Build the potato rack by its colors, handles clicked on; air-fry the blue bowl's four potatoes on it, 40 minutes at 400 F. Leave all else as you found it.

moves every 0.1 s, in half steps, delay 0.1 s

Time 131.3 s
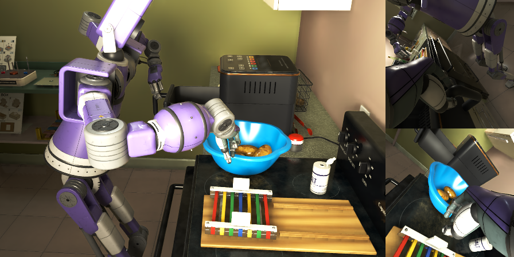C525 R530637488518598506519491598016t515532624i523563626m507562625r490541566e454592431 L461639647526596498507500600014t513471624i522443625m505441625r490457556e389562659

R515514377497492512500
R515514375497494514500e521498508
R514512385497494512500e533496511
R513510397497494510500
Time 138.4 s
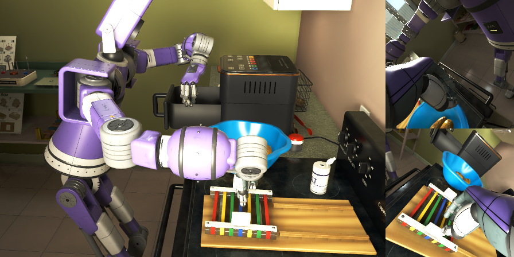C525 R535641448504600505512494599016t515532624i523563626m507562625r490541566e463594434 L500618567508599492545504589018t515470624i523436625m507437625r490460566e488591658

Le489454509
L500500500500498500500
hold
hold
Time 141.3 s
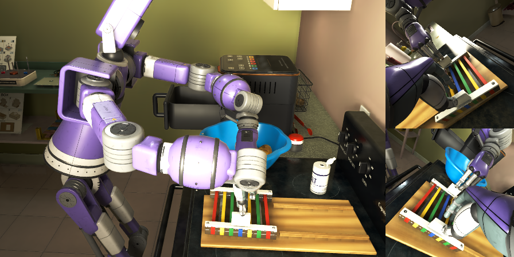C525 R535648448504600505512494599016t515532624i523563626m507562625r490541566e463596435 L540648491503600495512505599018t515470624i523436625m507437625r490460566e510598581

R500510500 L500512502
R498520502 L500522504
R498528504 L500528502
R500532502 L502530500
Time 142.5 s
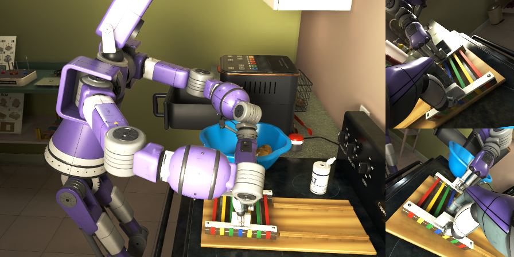C525 R535657449504600505512495599012t515533624i523559626m507561625r490541566e463599435 L540657491503600495512505599013t515468624i523438625m507439625r490460566e509604581

Rt500505500i500494500m500495500 Lt500496500i500505500m500505500
Rt500505500i500494500m500495500 Lt500496500i500505500m500505500
Rt500505500i500494499m500495500 Lt500496500i500505500m500505500
Rt500500499i500498499m500495500 Lt500496500i500505500m500505500
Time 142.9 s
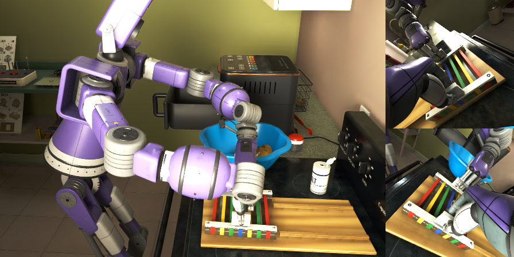C525 R535657448504600505512495599003t515536625i524554626m507555625r490541566e463599435 L540657491503600495512505599004t515464625i523444626m507445626r490460566e509604581

Rt500503499i500497499m499499500 Lt500499500i500503500m500501500
Rt502516494i498491497m499495497r500500499 Lt501486495i499506497m499506496r500500498
Rt503529488i496486494m499490494r500500497 Lt503474489i497511495m498512493r500500497
Rt505536482i495482491m499486491 Lt504466483i496515493m498516491r500500497
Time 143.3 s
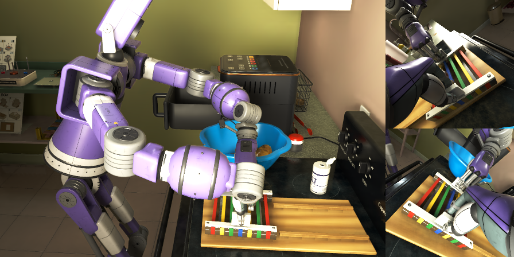C525 R535657448504600505512495599001t515538624i524553626m506554625r490541565e463599435 L540657491503600495512505599001t515462624i523446625m506446625r490460564e509604581

Rt505534483r500500497 Lt504468484i497515493r500500497
Rr500500497 Li498517492m499517491r500500497
Rm499486492 Lr500500497
Rr500500497 L500502500i494515493r500500497
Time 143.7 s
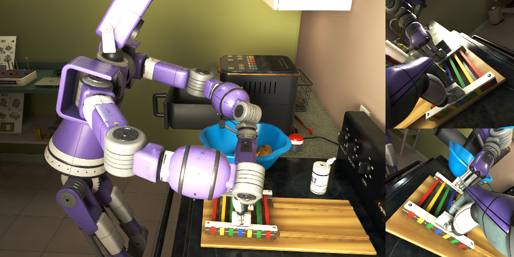C525 R535657448504600505512495599000t514539624i523553626m506554624r490541561e463599435 L540657491503600495512505599000t516463625i529448625m506448625r490460561e509604581

R500504500 L498506500500502500500
R500510500i496481492r500501497 L498512502t503467483m499514491r500499497
R500516500 L500516500
R500520500 L502520500e500504498
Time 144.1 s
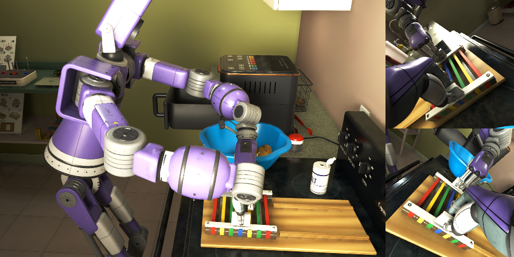C525 R535658448505600505512494599000t515538624i526552626m508553624r490541558e464599435 L540658491503600494513505599000t515461624i523446625m505447625r490459557e508604581

R500524500i494483492r500501498 L502524500t505468484i497516493m499516492r500499499e498506498
R498528500 L502528500e498510500
Le498512498
Ri500482491m497487493r500501500
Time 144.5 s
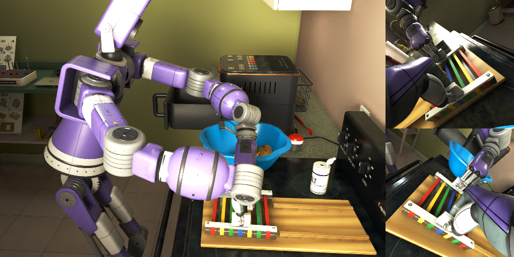C525 R534658449505600505512494599000t513538624i518552625m508552623r490542556e464600435 L540658491504600494513506599000t515461624i522447625m509447625r490458556e508604581

hold
hold
R500518500 L500520500
R500512500 L500512500
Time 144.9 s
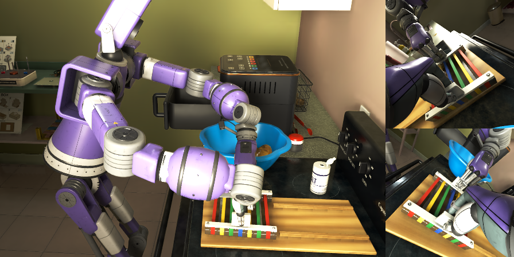C525 R535658449505600505513494599000t515538624i524552625m507553624r490543556e464600435 L540658491503600494513506599000t515461624i522447625m509447625r490458556e509604581

R500504500 L500504500
R498496500 L500498500
R498490500 L500490500
R498484500 L500484500
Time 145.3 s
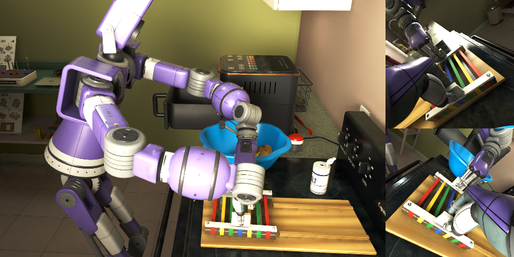C525 R535658448504600505512495599000t515538624i524553626m508553624r490543556e463600435 L540657491503600495513505599000t515461624i522446625m509447626r490458556e509603581

hold
L500492502
R500496500 L500496502
R500496500
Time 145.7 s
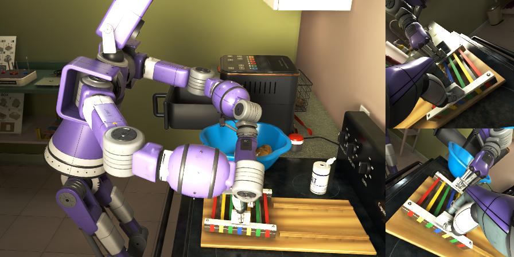C525 R535656448504600505512495599000t515538624i524553626m508553624r490543556e463599435 L540656491503600495513505599000t515461624i522446625m509447626r490458556e509602581

hold
hold
hold
R498486502496500502500 L500486500502500500500
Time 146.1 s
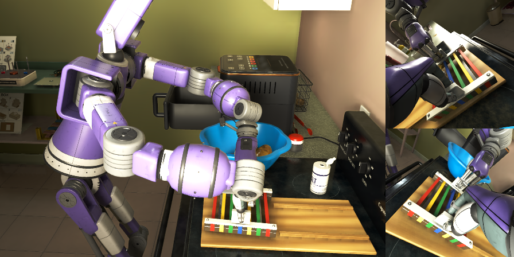C525 R535656448505600505512495599000t515538624i524553626m508553624r490543556e463599435 L540655491503600495513505599000t515461624i522446625m509447626r490458556e509602581

R498472502492500501500t503529487i495484493m498488493e498480496 L500472500506500499500t503472487i499514494m496514492r500499499
R499458506492500501500t502526489i496486494m498489494 L500458502508500499500t502475489i499512495m496513493
R499452512492500501500t502524490m497490495 L497454508510500499500t502477490i498511495m496512493
R498444524492502501500t503522491i501487495m497491495 L500444522510502499500t501479492i497510496m498511494
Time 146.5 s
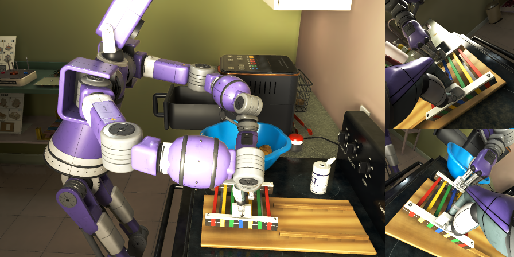C525 R534649449503600500512500599000t515538624i523553626m508553624r490543556e462595434 L540648492504600500513500599000t515462624i523446625m505447626r490457555e509597580

R497432538490502499500t502521492m498492496 L501432534510504497500t503480492
R496426548490504499500i497488495 L502426546508504497500i498509496m500510494e511448533
R495422554490504499500t501520493 L504422551508504497500t502481493m499509495e509446537
R495416556492504499500i496489496 L505418555508504497500e507446535
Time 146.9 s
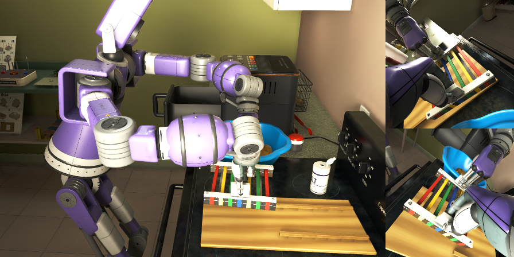C525 R534634458504600493515507599001t515538625i524553626m507554624r490543556e460590433 L541634500506600506516493599001t515462624i523446625m505446625r490457555e511587586

R495420558492504499500m499493496 L503420554508506497500t502482493e503450532
R496426564492506499500t500519492 L503426560510506497500e499454540
R496438572490506501500t500519493i498488495 L504438569510506499500e498462546
R497452584490508501500t501518493 L507452581510506499500e499470554
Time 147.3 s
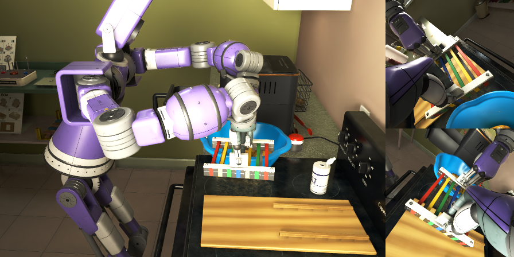C525 R533619471504599486519513597001t515538625i524554626m507554624r490543556e463586434 L541619513509599511519487597001t515462624i523446625m506446625r490457555e512578595

R496468594492508501500 L508468589510508499500t501482493e499480560
R496486598494508501500e534482519 L510484593508510499500e496490566
R496494598494508501500e538482523 L510494595508510499500
R496498592496508502500e536486523 L508500589506508499500
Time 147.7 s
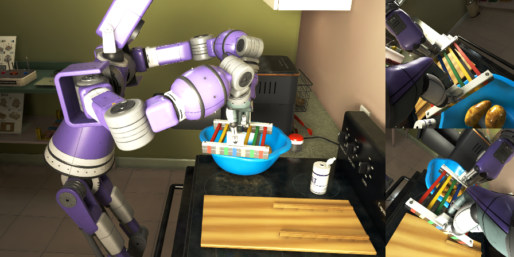C525 R533615490503598481524518595002t515537625i525554626m507554624r490543556e469582438 L543615531511598516525482595001t515462624i523446625m506446625r490457555e511575608

R495502582498508502500 L507500581504506500500
R496500564 L505498563502504500500
R496500542 L504500543502504500500
R498500522500502502500 L502500522
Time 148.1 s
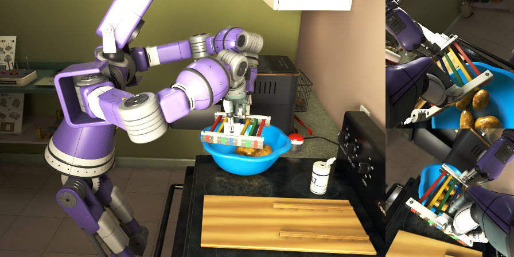C525 R532615505501598481528518594002t515538625i525554626m507554624r490543556e475581442 L545615545512598516529481594001t515462624i523446625m506446625r490457555e510577618

hold
hold
Rt499518493m499493497
B499501501
B495505507
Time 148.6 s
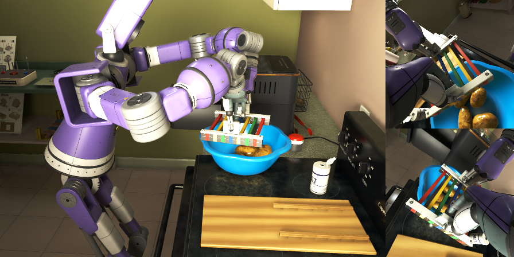C525 R532615505501598481529518594002t515537625i525554626m506554624r490543556e476581442 L545615546511598516530481594001t515462624i523446625m506446625r490457555e510577619

B488512517
B480520529
B472526539
B468530545
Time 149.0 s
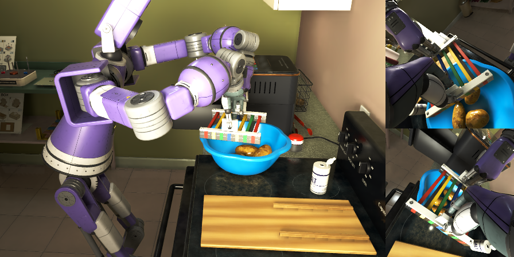C525 R530615517501598481524518596002t515537625i525554626m506554624r490543556e477581454 L540615558510598517524481595001t515462624i523446625m506446625r490457555e498577632

B467531547
B470529543
B476523534
B484516523
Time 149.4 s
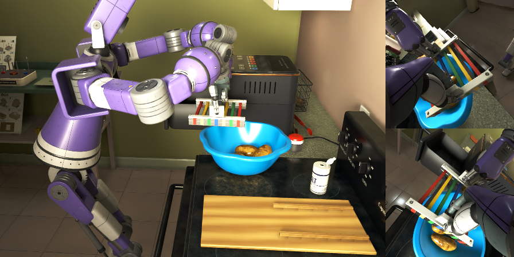C525 R520615544504598481511518598002t515537625i525554626m506554624r490543556e476581474 L525614587508598518512481598001t515462624i523446625m506446625r490457555e475577654

B493507511
hold
hold
hold
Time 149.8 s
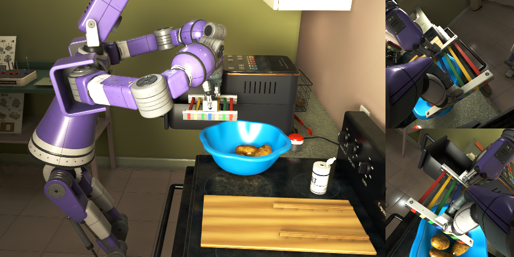C525 R518615550505598481508518598002t515537625i525554626m506554624r490543556e476581477 L521615592508598518509481598001t515462624i523446625m506446625r490457555e472577657

Lt500482493
hold
R499498497498498499500
R501500496
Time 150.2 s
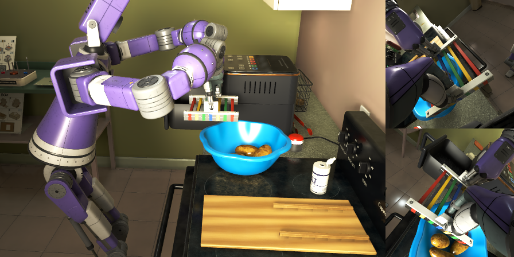C525 R518615550505598481508518598002t515537625i525554626m506554624r490543556e476581476 L522615592508598518509481598001t514463624i523446625m506446625r490457555e472577656

Ri496487495
hold
hold
R500498500500500500500 L500498500500500500500
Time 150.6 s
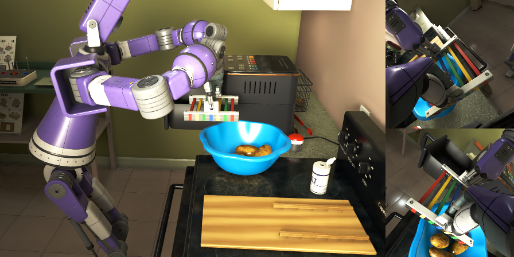C525 R518615550505598481508518598002t515537625i524554626m506554624r490543556e476581476 L522615592508598518509481598001t514463624i523446625m506446625r490457555e472577656

R500498500
hold
R498498499 L498498499
R490498505 L488498505
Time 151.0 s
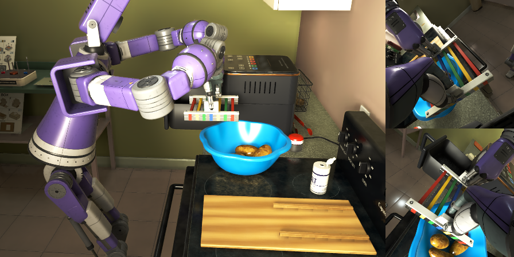C525 R518615550505598482508518598002t515537625i524554626m506554624r490543556e476581476 L522615592508598518509482598001t514463624i523446625m506446625r490457555e472577657

R477500512496500501500 L477498514
R459500525 L458500529502498501500
R443500537497498501500 L444502539501498503500
R429502545499498504500 L431502548
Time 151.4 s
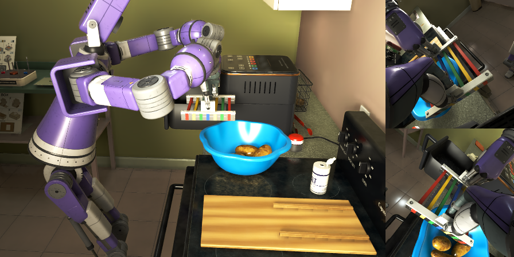C525 R512615553505598481508519598002t515537625i524554626m506554624r490543556e476580477 L516615596507598518508482598001t514463624i523446625m506446625r490457555e468578664

R425504552 L425500554501500504500
R430504562499500504500 L429500566e443502570
R443502575e530482545 L443502577503500505500e442502566
R465502586t499518493e541480563 L464502589e442504558
